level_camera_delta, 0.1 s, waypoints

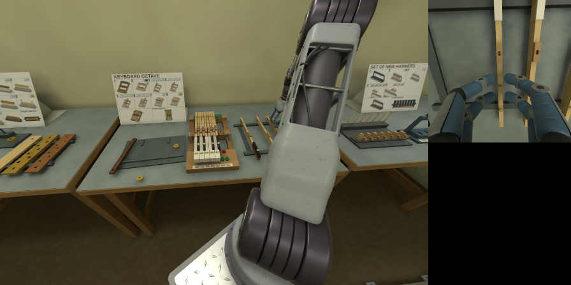R 367 474 679, 0 100 -1, -99 -1 -11, 16, tips 18 -16 146, 18 16 146, -18 17 146, -18 -16 146. Base. Head -35 43. Camera 542, 0 68 74, 100 0 0

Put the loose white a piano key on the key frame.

R500503500500500500499t500500500i500500500m500499499r500500500 B500500500 E501501
